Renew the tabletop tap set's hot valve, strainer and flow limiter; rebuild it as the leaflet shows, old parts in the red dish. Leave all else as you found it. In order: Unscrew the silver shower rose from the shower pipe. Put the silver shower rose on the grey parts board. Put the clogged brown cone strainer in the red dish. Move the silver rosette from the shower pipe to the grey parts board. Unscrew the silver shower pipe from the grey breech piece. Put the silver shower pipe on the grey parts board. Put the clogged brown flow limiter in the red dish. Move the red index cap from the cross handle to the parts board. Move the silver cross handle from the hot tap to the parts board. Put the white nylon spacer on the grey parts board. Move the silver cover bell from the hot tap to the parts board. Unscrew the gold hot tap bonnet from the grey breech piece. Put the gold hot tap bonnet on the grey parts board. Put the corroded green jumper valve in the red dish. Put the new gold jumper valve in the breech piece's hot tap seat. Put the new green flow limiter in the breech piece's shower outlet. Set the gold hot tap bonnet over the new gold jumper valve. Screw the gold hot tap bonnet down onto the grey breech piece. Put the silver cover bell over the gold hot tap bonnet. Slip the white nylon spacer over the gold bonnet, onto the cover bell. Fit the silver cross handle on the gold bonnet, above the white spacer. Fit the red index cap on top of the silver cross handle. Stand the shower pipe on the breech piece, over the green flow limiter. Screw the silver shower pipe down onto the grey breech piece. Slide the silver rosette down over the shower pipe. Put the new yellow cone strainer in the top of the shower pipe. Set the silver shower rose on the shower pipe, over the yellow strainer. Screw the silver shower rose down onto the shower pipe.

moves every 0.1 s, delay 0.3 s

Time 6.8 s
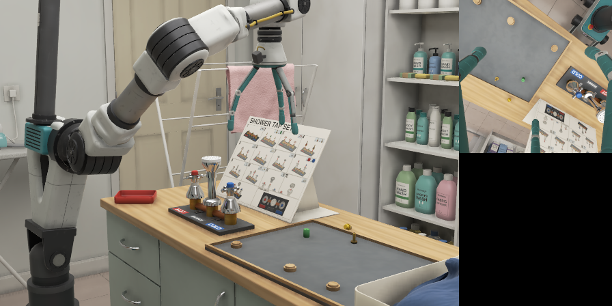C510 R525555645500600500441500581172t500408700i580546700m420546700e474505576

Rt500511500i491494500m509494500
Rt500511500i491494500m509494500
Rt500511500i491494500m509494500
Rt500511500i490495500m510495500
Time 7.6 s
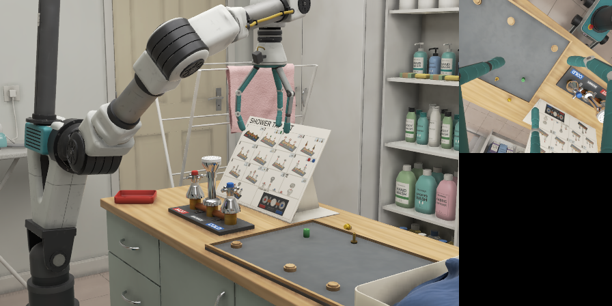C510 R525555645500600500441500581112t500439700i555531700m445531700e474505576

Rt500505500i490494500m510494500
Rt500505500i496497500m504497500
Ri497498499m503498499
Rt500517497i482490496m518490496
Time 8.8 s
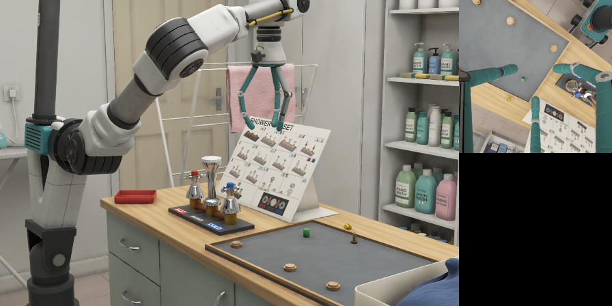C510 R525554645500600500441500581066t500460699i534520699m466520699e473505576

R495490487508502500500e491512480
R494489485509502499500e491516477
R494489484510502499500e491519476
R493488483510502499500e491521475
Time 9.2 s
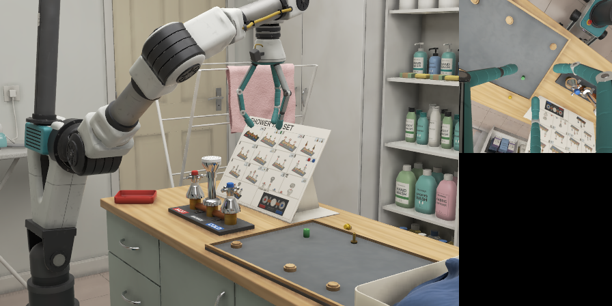C510 R524552643501600506443496582067t500460699i535520699m465520699e471507571

R492488483511501500500e492524474
R492488483512501500500e492527474
R491489483514500500500e493530474
R491489484515500500500e494534474
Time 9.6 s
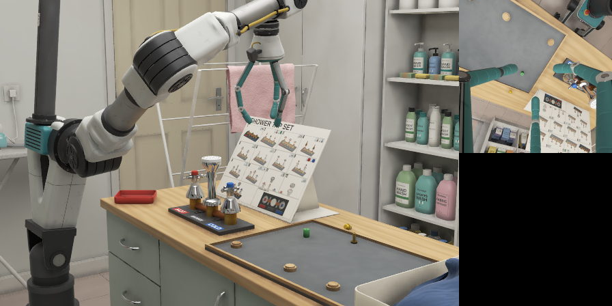C510 R523549638502599516445487582067t500460699i535520699m465520699e468512564

R490489486515499500500e496536475
R489489488516498499500e498538477
R489490491516497499500e500540480
R488490493517495499500e503542483
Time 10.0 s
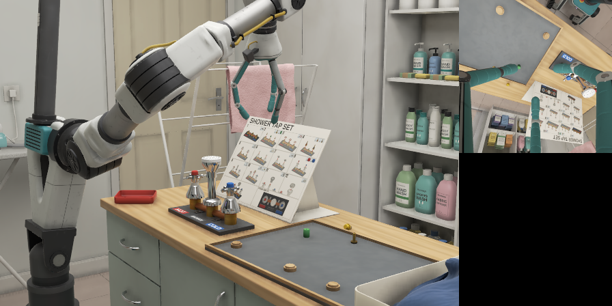C510 R521545634502595530445476580067t500460699i535520699m465520699e465520556

R487489496517494499500e506544486
R487488499517493499500e510544490
R486487502517492499500e513542494
R486486505517490499500e517543498
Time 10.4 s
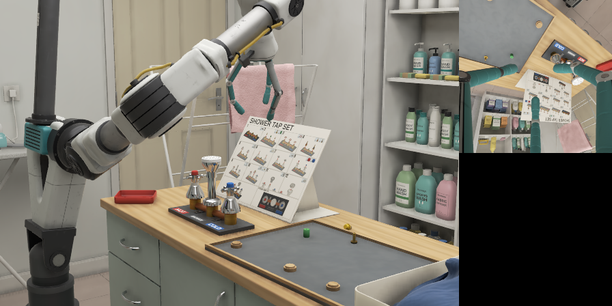C510 R518542631502588547443463573067t500460699i535520699m465520699e464532549

R485484508516489498500
R483483511516487497500
R482480514515486496500e526535511
R480478517514485496500e529531515
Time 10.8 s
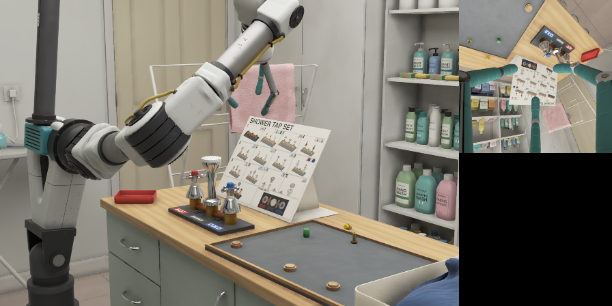C510 R514538632499578563437451560067t500460699i535520699m465520699e467545546

R478475520513485495500e530526519
R477474522512484495500e530521522
R477476526510484495500
R481483535507484498500
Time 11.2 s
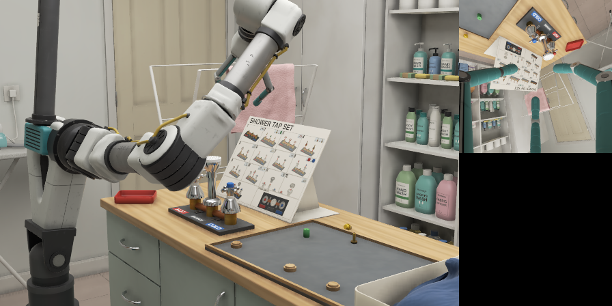C510 R509532637492566574428445541067t500460699i535520699m465520699e474556549

R488496551500486502500
R493510566493487506500e539497545
R492519575487489507500e528482537
R488524578484491506500
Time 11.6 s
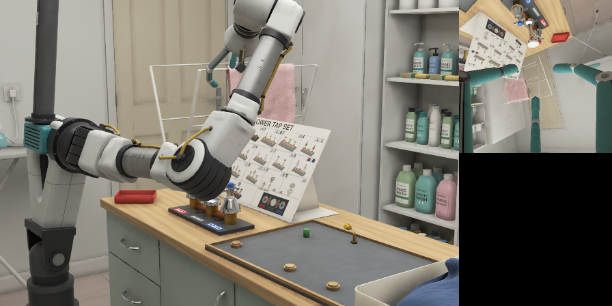C510 R501525644482558579420445522067t500460699i535520699m465520699e487563559

R483526577481493504500e524473542
R480528575480494502500
R477528570479496499500
R474527563479497496500
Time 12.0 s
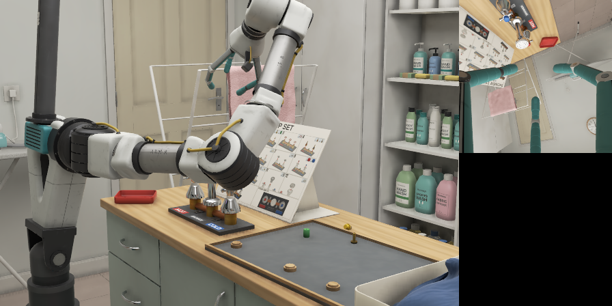C510 R499530665468564570421441518067t500460699i535520699m465520699e500560575

R474527557478498494500
R474527550478499492500e501453535
R476526544479501490500e494447525
R479525536480502489500e489444521
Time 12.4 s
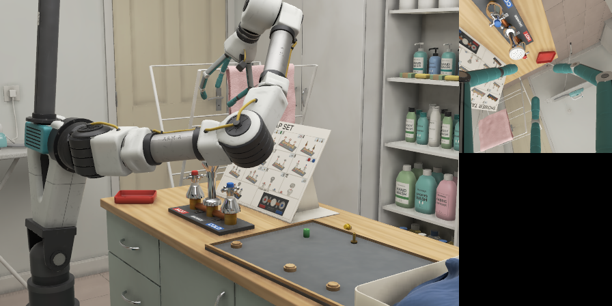C510 R493539684463576554421444524067t500460699i535520699m465520699e508552593

R482524530482503488500e489451526
R486524525483504488500e490460527
R490522520484505488500e490466525
R492519515486505488500e488467523
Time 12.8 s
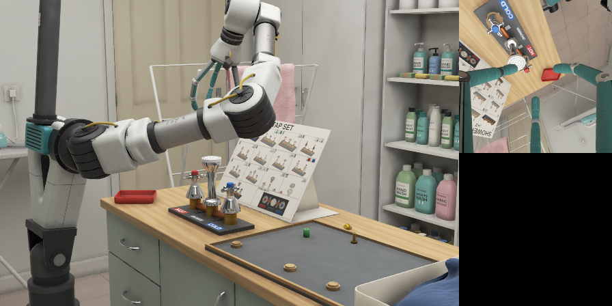C510 R486549700471590532416460536067t500460699i535520699m465520699e509537606

R494516512487505489500e488471520
R497514509489504489500e488474517
R498511507491504490500e489478514
R499509505492503491500e491482511
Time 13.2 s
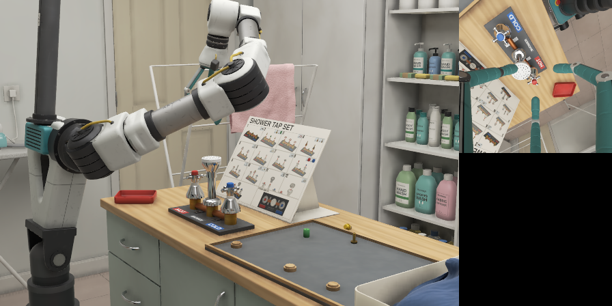C510 R483557706483597515414478546067t500460699i535520699m465520699e506525615

R499507503494503493500e492486508
R500505502495503494500e494490506
R500503501e495492503
R499501501e498497501
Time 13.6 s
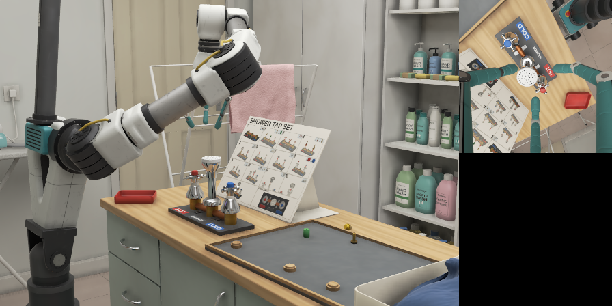C510 R484562707494600505414493551067t500460699i535520699m465520699e502516621

hold
hold
hold
hold
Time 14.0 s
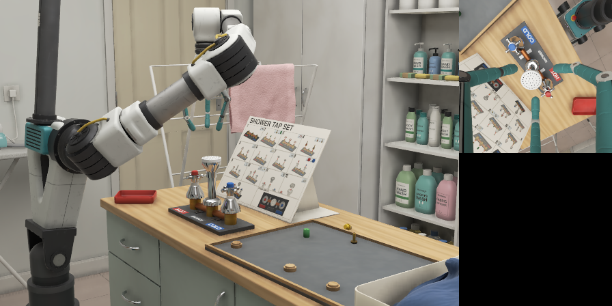C510 R485563708500600500415499553067t500460699i535520699m465520699e500513623

R502505506500498499500
R507512511499496499500
R511520516499494499500
R512526518499493500500
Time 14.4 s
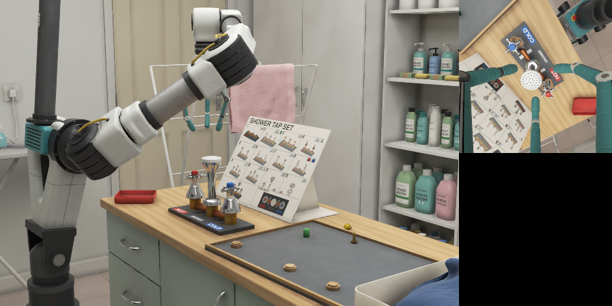C510 R484563708500600500415500553067t500460699i535520699m465520699e500513623

R509529513
R504530507
R501527503
R499523501
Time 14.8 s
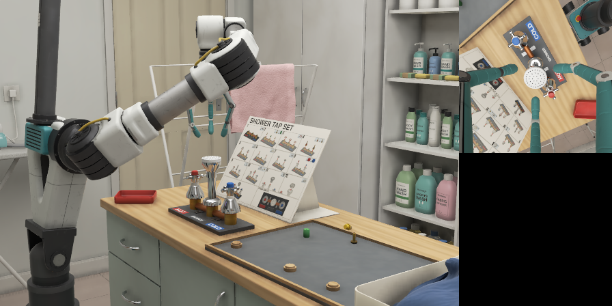C510 R488569712500600499413500549067t500460699i535520699m465520699e501515626

R499515500
R498508500
hold
hold
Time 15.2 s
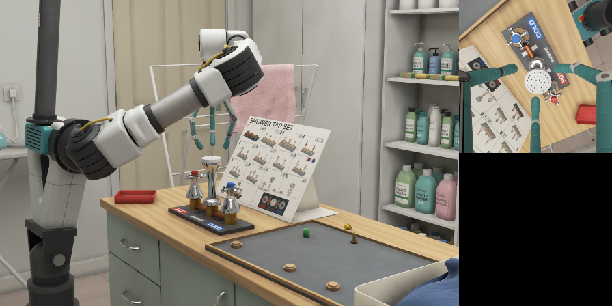C510 R489578713500600499412500547067t500460699i535520699m465520699e504519628

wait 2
R498500503501499500500
R497501506
R497503508
R496503509
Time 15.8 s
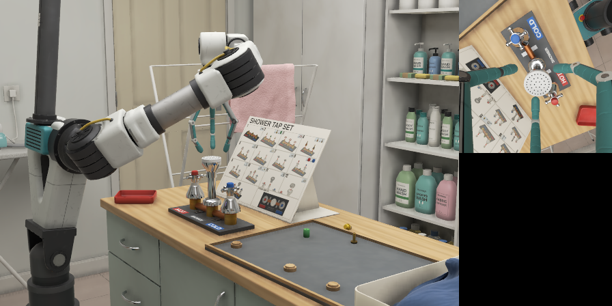C510 R489580713500600499412500547067t500460699i535520699m465520699e504520627

R496504509
R496503509
R496504509
R496504509
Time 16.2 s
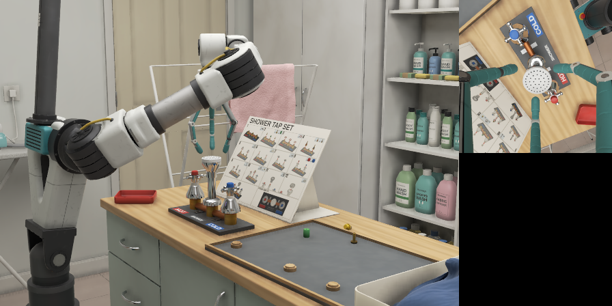C510 R489581715500600500411500546067t500460699i535520699m465520699e505520629

R496507507
R497511505
R498518502
R499522501t500502500i498499500m502499500
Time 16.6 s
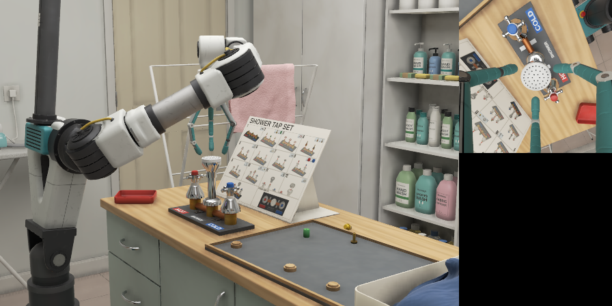C510 R488583718500600500411500546067t500460699i535520699m465520699e505521631

R499520500t500505500i496498500m504498500
R498514500
Rt500504500i496498500m504497500
Rt500504500i496497500m504497500
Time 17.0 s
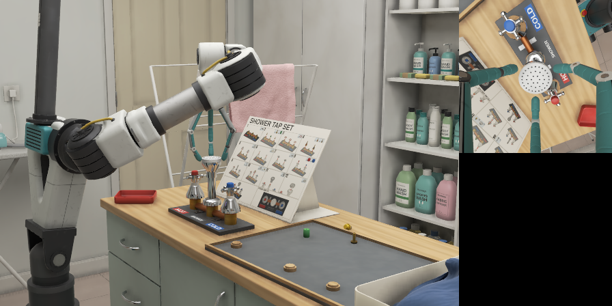C510 R488588719500600500411500546065t500461699i534520699m466520699e505522632

Rt500504500i496497500m504497500
Rt500501500i499499500m501500500
Rt500507499i490494498m510494498
Rt500515496i481489494m520489494
Rt500520495i475486492m526485492
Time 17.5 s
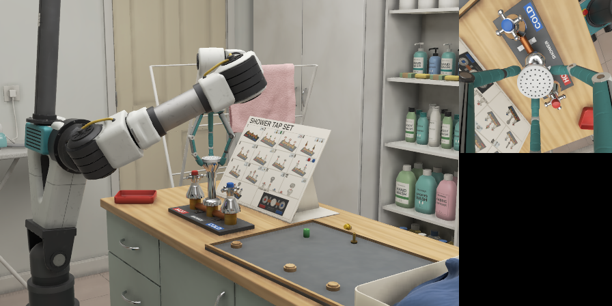C510 R488591719500600500411500546056t500466699i529517700m470517700e506524632

Rm525486492
R499499500500501500500t500521494i474484491m527484491
R499499501500505499500t500522494i472482490m529483490e499497498
R499499501500510499500t500523494
R498499501500516499500
R498499501500520500500
R498499500500518500500i469484490m527481490
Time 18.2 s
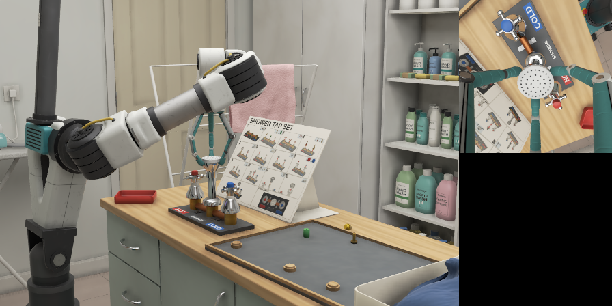C510 R488591719500600500412500548052t500468698i528517699m472516699e506524632

R498499500500514500500i468487490m526479490
R498499500500509500500i467490490m524477490
hold
Ri466492490m523475490
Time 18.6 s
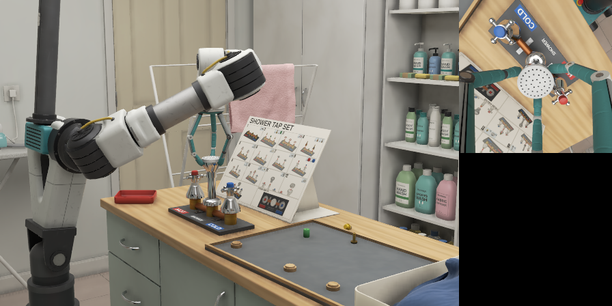C510 R488591719500600500423500564051t500468698i530512699m475519699e505522632

hold
Ri466493490m523474490
hold
Rt500523494i465491489m525474489
R499499500500497500500t500524494i465489489m527474489
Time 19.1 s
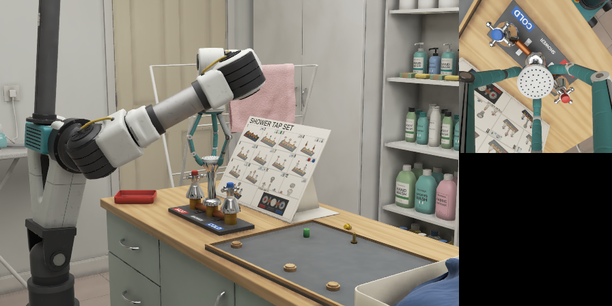C510 R488591719500600500426500567050t500468698i529513699m474518699e505522632

R499499500500493500500i464488488m527474488
R499499500500486500500
R499499501500481500500
R499499501500473499500i467486489m530477488
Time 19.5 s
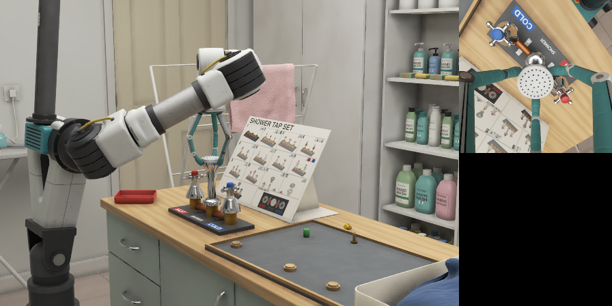C510 R488591719500600500425500566050t500468698i527515699m473516699e505522632

R499498502500467499500i470484489m532480488
R500498502500462499500i473481489m534483488e503507501
R500498503500462500500i476477490m537487488
R498498501500471500500i476472489m537490488
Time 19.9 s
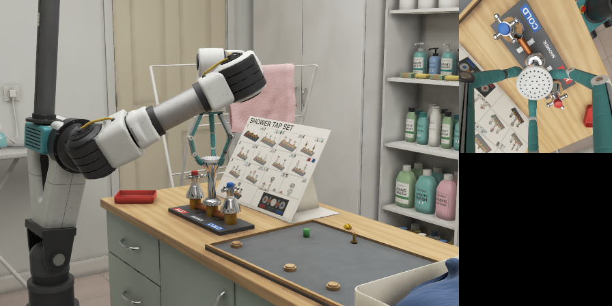C510 R487591719500600500412500548051t500468698i522520698m468511699e506523632

R498498500t500524493i478467489m537496489
Ri479465489m537498490
Ri479464488m538499489
Ri478464488m537499489
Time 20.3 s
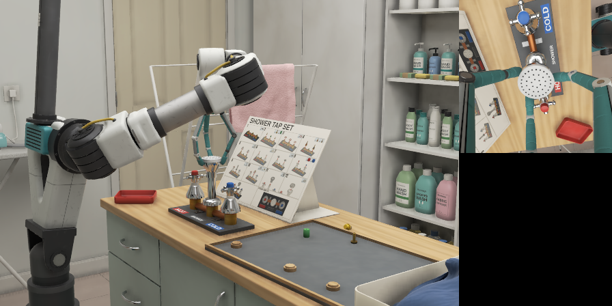C510 R488591719500600500401500514050t500469698i521525698m470505698e507525633

hold
R498498497500497500500t500523494i475467488m532497491
R498498496500484500500t500521495i475469489m528497492
R498498496500468500500t500520495i476471490m526497493
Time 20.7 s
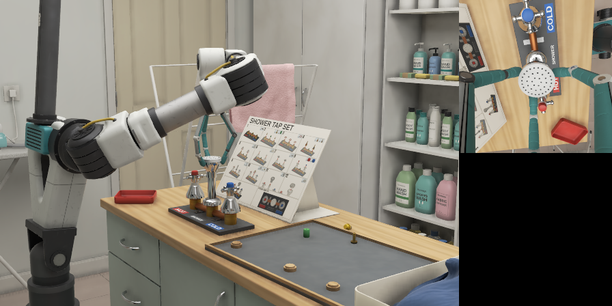C510 R488591720500600501401500510050t500469698i528520699m475511698e507526633

R498499496500448499500t500519495i476472490m524498493
R499499496500434499500t500518496i476473491m523497494e506514501
R499499496500424499500i476474491m522497494e506514500
R501499496500420499500t500517496
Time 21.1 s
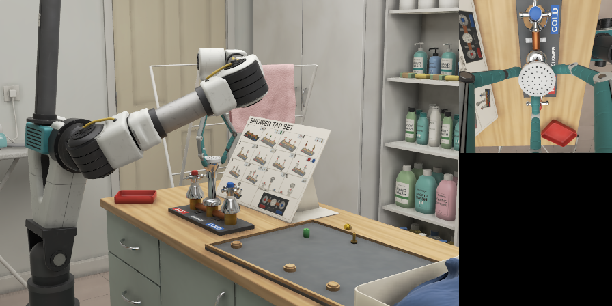C510 R487591720500600501400500491050t500469698i531518699m477514698e508527633

R501499496500419499500
R502499497500418499500
R503499498500418500500i477475491m521496494e505515503
R503499499500418500500i476476491
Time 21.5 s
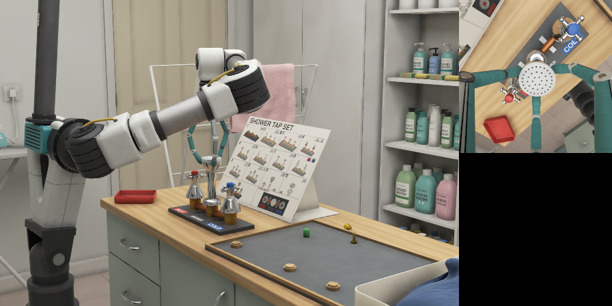C510 R487591720500600501436500423051t500469698i532517699m477515699e509531634

R504499500500418500500m520496494
R503499501500418500500
R503499501501418500500
R503499502501418500500i476477492m519497495e502509502
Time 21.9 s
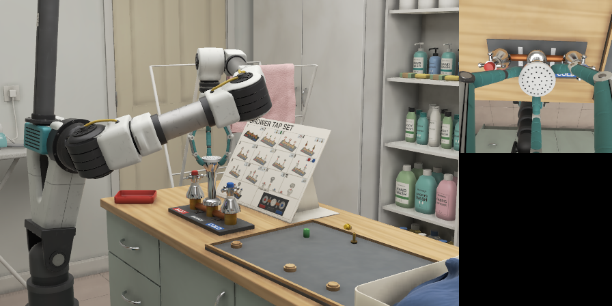C510 R486591719499600500508500400051t500469698i532517699m477515699e511535635

R502499503501418500500e499498500
R501499504501418499500
R500499505501418499500e500502502
R499499505500418500500e500499500
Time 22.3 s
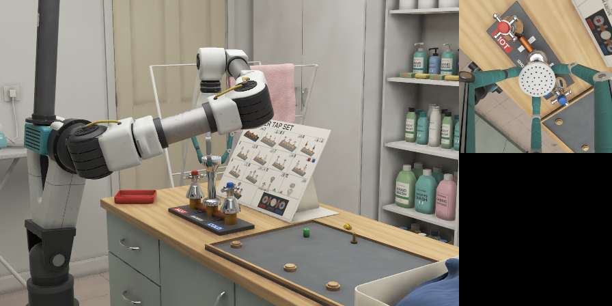C510 R487591718499600500588501452051t500468698i532517699m477515699e512540636

R498499505500418500500e500500501
R497498505500419500500t501517496m517497495e501502500
R496499504500427500500e503507501
R496499504500438500500t501513497i481483494m513498497e501508501
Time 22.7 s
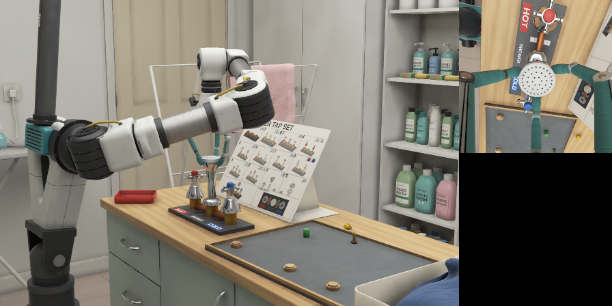C510 R488591718500600500597500526051t500469698i532517699m477515699e512539636

R495499503500458500500t500504499i494494499m505499499e502507500
R495499503500476500500t500499500i501500500m500501500
R495499502t500499500i502500500m500502500
Rt500499500i503500500m501502500
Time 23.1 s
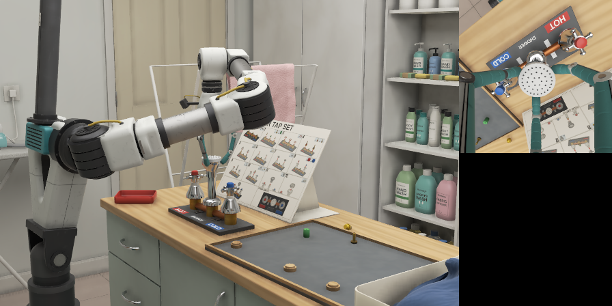C510 R489591719500600500543500591051t500468698i531518699m476515699e512540637

Rt500499500i503501500m501501500
Rt500497500i504502500m498502499
Rt500495500i502501500m494503499
Rt500495501i500501500m493503500
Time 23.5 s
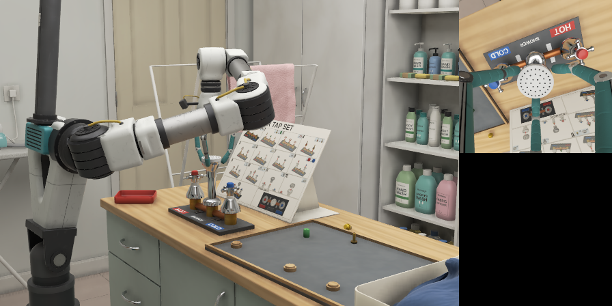C510 R488591719500600500529500596058t500465699i533518699m472518699e512541638

Rt500498501m496501501
Ri499500500
Rt500501500i499500500
R499499499
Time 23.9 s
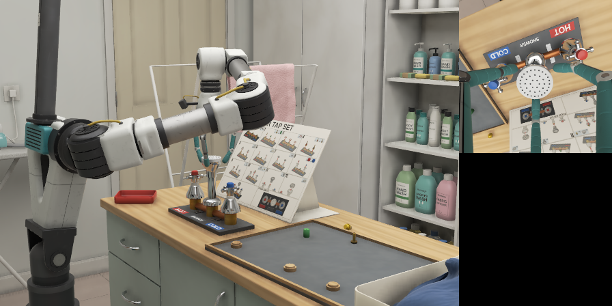C510 R488591719500600500529500596068t500460699i535520699m466521699e512541638

hold
hold
hold
hold
R499499500500520500500
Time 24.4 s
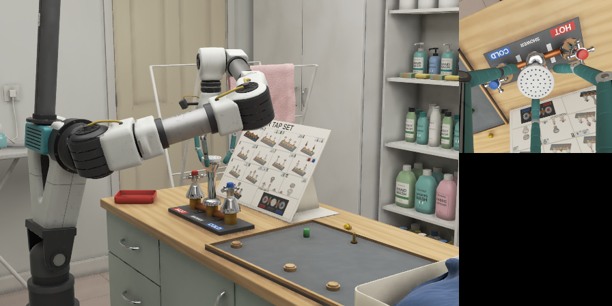C510 R488591719500600500529500596067t500460699i534520699m466520700e512541637

R499499500500541500500
R499499500500561500500
R498499501500570500500e497489495
R498499501500574500500
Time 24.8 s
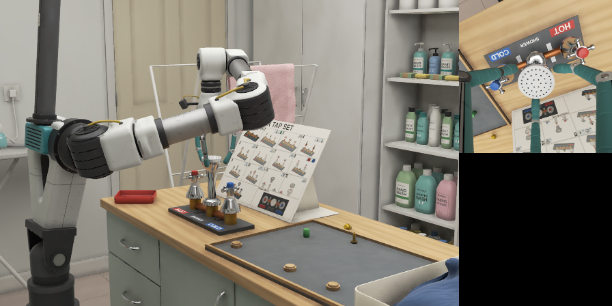C510 R488591719500600500537500593067t500460699i534520699m466520700e512541637

R498499501500576500500
R498499500500577500500
R499499500500577500500e497490494
R499499500500577500500
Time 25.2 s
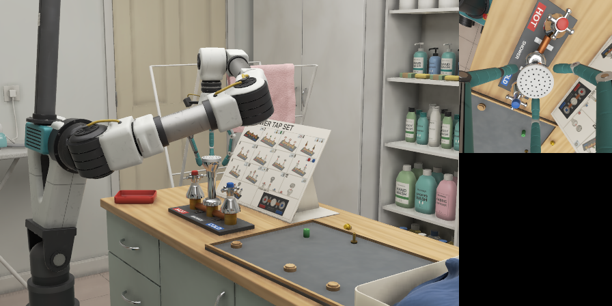C510 R488591719500600500590500544067t500460699i534520699m466520700e511538636

R498498500500577500500e495485493
R498498500500577500500
R498499500500577500500
R498499500500577500500
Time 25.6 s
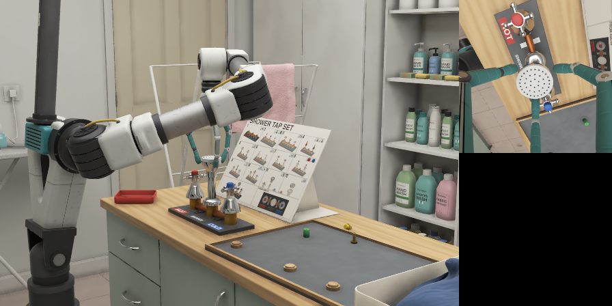C510 R488591719499600500596501473067t500460699i534520699m466520700e510534635

R499499500500577500500e494486496
R499499500500577500500
R498499500499577500500
R498499500500577500500e493485496
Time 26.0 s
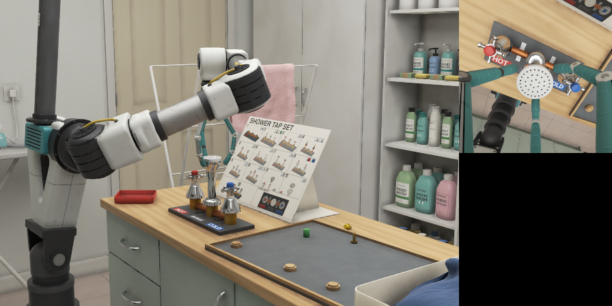C510 R488591719499600501536501407067t500460699i534520699m466520700e509530633

R498499500500577500500
R498499500500577500500
R498499500500576500500e491483497
R499499501500577500500
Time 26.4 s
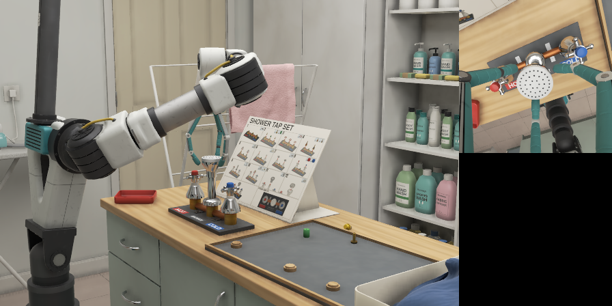C510 R488591719500600500455500410067t500460699i534520699m466520700e507525632

R499499501499577500500
R498498501500577500500
R499498500500574500500t500503500i498499500m502498500e489482498
R499499500500560500500t500505500i496498500m504497500
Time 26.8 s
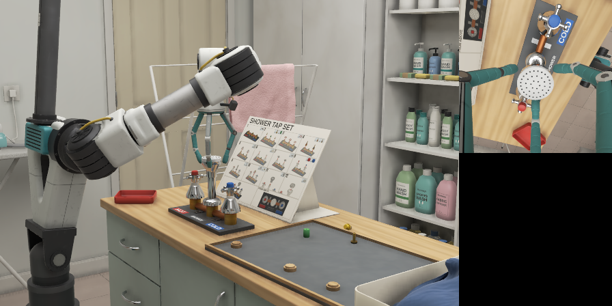C510 R488591719500600501404500472067t500460699i534520699m466520700e504519631

R498499500500543500500t500505500i496498500m504497500
R498499500500524500500t500505500i496497500m505498500
Rt500505500i496497500m505498500
Rt500505500i496497500m505498500
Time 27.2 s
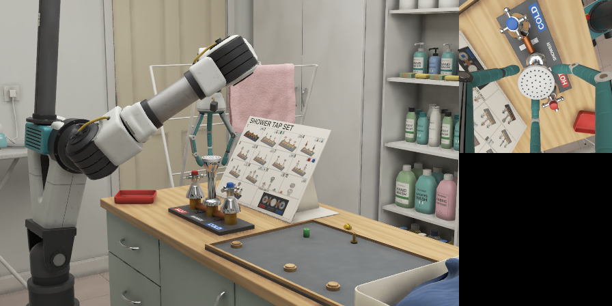C510 R488591719500600500411500545060t500464699i532519699m468518700e500514631

Rt500501500i498499500m502498500
Rt500508498i489494497m511493497
Rt500515496i480489494m520487494
Rt500520494i474486492m526484491
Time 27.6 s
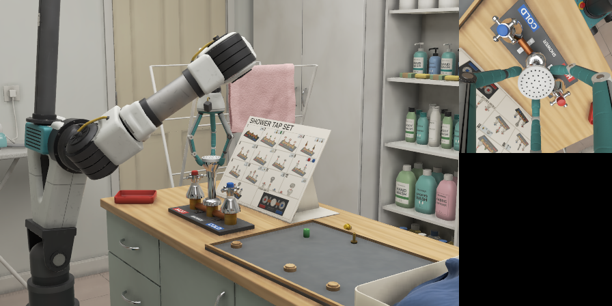C510 R488591719500600500418500557054t500468700i529516700m471517700e499512631

hold
R498498501t500518495
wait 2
R498498501500485500500
R498498501500468500500
R498498501500447500500
R498498501500433500500e511518500
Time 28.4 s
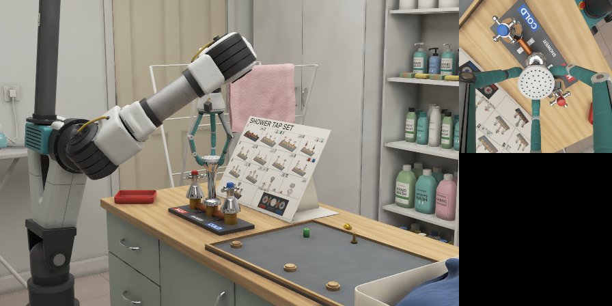C510 R488591719500600500418500557050t500470699i528516699m473517699e500512631

R498498501500423499500
R498498500500419499500
R498498500500417500500e511520501
R498498500500417500500
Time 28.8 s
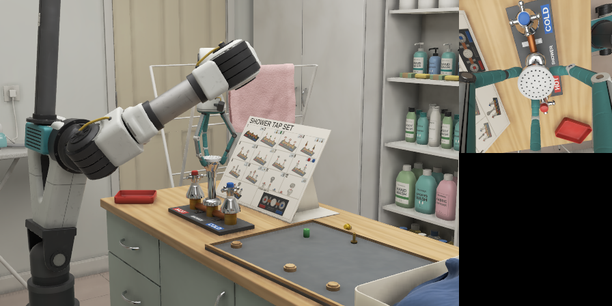C510 R488591719500600500400500506050t500470699i528516699m472516699e502516631

R498498500500417500500
R498498500501417500500e509519501
R498498500500417500500
R498498500500417500500i477486492m526487492
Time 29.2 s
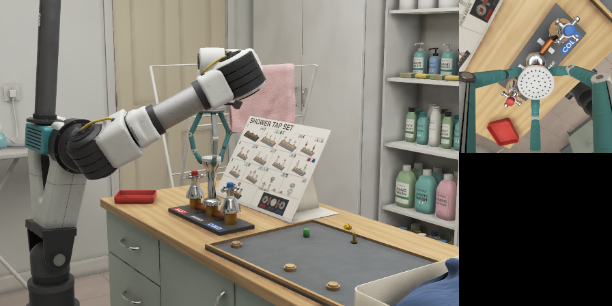C510 R488591719500600500432500426050t500469699i527516699m472516699e505522632

R498498499500417500500
R498498500501417500500e507517502
R498498499501417500500
R499498499501417500500
